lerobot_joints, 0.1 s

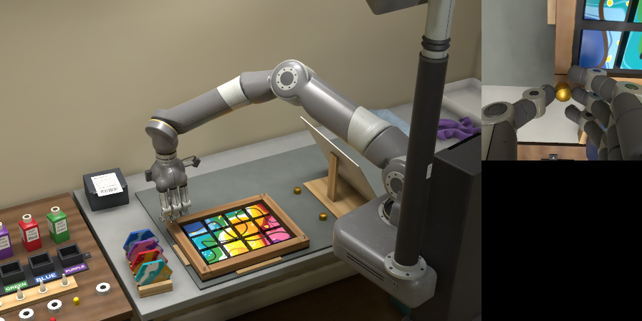R joints -2 69 38 64 -62 71 -145, 712 258 87, 0 0 -100, -98 22 0, 20, tips 0 -20 175, 30 16 177, 0 23 179, -30 16 177. Torso joints 838. Base. Camera -825 1214 1363, 67 -53 -52, -63 -78 -1
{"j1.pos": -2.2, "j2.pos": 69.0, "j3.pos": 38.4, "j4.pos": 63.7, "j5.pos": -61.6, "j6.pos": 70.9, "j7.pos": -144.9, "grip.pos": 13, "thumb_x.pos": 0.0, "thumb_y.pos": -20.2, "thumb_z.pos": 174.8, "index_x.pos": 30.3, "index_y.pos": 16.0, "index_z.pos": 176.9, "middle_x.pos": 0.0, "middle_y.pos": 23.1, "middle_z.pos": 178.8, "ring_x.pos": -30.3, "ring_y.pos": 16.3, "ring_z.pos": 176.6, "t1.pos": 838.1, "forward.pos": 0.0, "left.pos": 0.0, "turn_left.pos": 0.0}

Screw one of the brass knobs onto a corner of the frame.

{"j1.pos": -1.8, "j2.pos": 69.3, "j3.pos": 38.5, "j4.pos": 64.2, "j5.pos": -61.6, "j6.pos": 69.6, "j7.pos": -144.8, "grip.pos": 3, "thumb_x.pos": 0.0, "thumb_y.pos": -15.2, "thumb_z.pos": 173.8, "index_x.pos": 30.3, "index_y.pos": 16.3, "index_z.pos": 176.9, "middle_x.pos": 0.0, "middle_y.pos": 12.6, "middle_z.pos": 175.3, "ring_x.pos": -30.3, "ring_y.pos": 16.6, "ring_z.pos": 176.7, "t1.pos": 838.1, "forward.pos": -0.1, "left.pos": 0.0, "turn_left.pos": 0.0}
